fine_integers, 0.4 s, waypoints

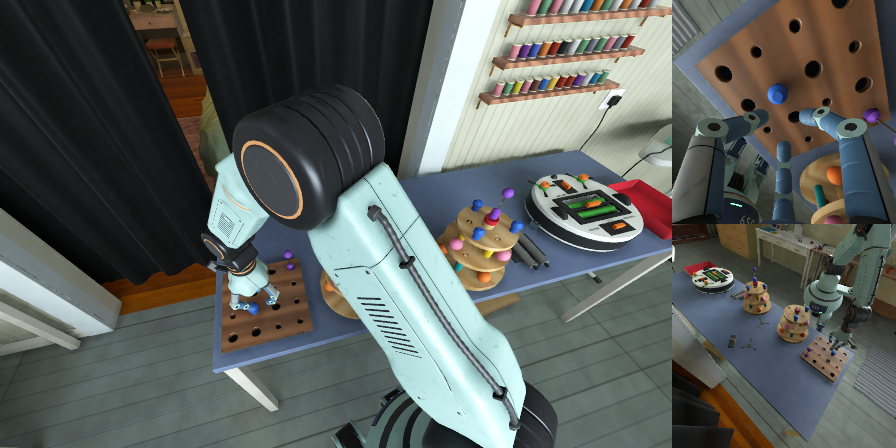R 429 177 91, -1 -1 -100, 26 -97 0, 41, tips 0 -28 147, 25 14 147, -25 14 147. Base. Camera 41 170 745, 58 -34 -74, -51 -86 0
42927,17702,9064,31093,4033,-181,4132,0,-2844,14700,2499,1390,14707,-2506,1449,14665,0,0,0

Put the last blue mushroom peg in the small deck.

44020,20077,6797,31163,4041,-54,4108,0,-2841,14704,2494,1377,14711,-2465,1376,14671,19,-5,0
